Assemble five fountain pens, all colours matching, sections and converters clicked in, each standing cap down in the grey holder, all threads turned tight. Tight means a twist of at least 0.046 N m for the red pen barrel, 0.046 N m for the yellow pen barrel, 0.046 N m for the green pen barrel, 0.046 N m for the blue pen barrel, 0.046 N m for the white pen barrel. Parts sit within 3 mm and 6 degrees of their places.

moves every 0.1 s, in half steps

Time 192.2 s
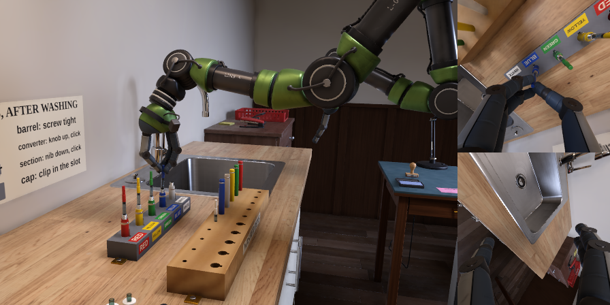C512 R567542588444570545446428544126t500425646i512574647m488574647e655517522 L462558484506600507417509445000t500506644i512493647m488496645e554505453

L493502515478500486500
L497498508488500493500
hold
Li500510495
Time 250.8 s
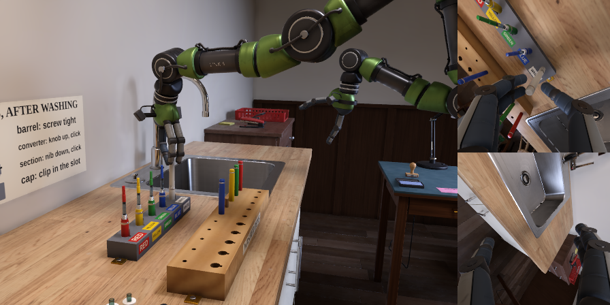C512 R578542586444570545446428544126t500425646i512574647m488574647e666517519 L466557500515596478447527580023t500520646i512481646m488480647e544483462

hold
hold
hold
L504498498500500500500t500496500i500504500m500505500
L502498497500498500500t500495500i500505500m500506500
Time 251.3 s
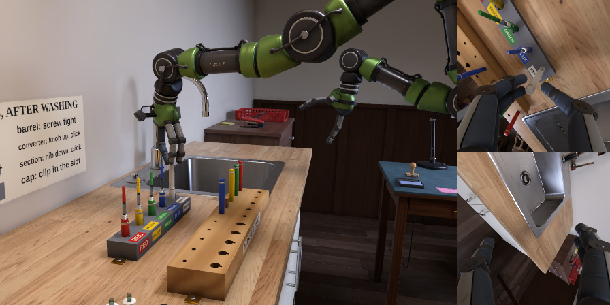C512 R578542586444570545446428544126t500425646i512574647m488574647e666517519 L466557500515596478444526579022t500520646i512481646m488481647e544483462

Lt500495500
L502498497500496500500t500495500i500505500m500506500
Lt500495500i500505500m500506500
L503498499500502500500t500495500i500505500m500506500
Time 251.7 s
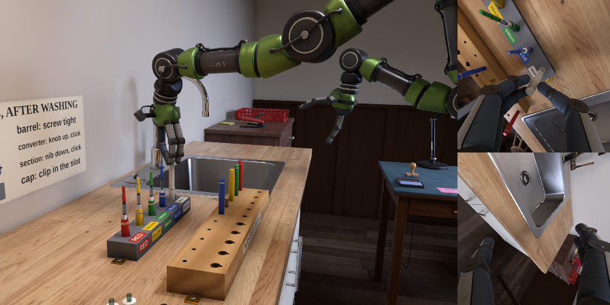C512 R578542586444570545446428544126t500425646i512574647m488574647e666517519 L466557500516596479443527578009t500514646i512487647m488488647e544483462

L504498500500526500500t500495500i500505500m500506499
L506498501500556500500t500500499i500505500m500502499
L509498501499592497500t500496498i500503499m500504498
L510500499500620496500t500490495i500506496m500508496
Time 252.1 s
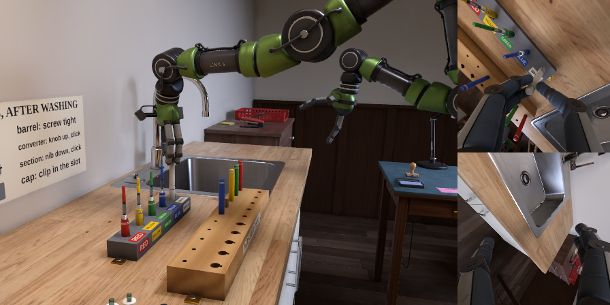C512 R578542586444570545446428544126t500425646i512574647m488574647e666517519 L466557500510596475464527589005t500512646i512491647m488491647e544482462

L510500499500634493500t500484493i500509495m500512495
L510500499500640493500t500484493i500511495m500513495
L510498499494640494500
L513498498488640500500
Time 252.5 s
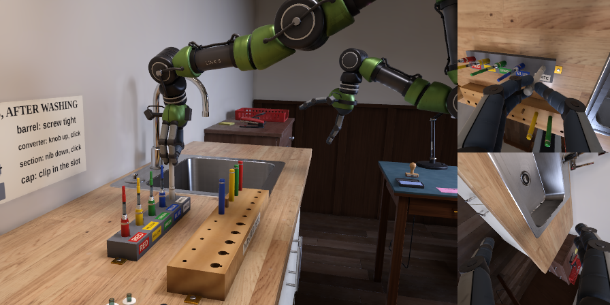C512 R578542586444570545446428544126t500425646i512574647m488574647e666517519 L467557500493596472536528589000t500509644i512491646m488492647e540475464

L514498497478638501500m500512494
L513500494470636503500
L510500495460636501500
L510500495453634499500
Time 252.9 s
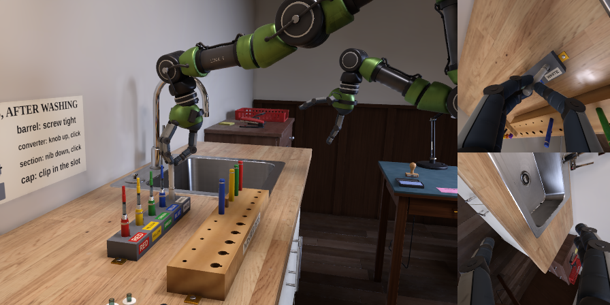C512 R578542586444570545446428544126t500425646i512574647m488574647e666517519 L467557500470592473586538533000t500508644i512491646m488491647e542475468

L509498494449636494500
L507498493450634490500
L505498492459624491500
L505498489472612492500
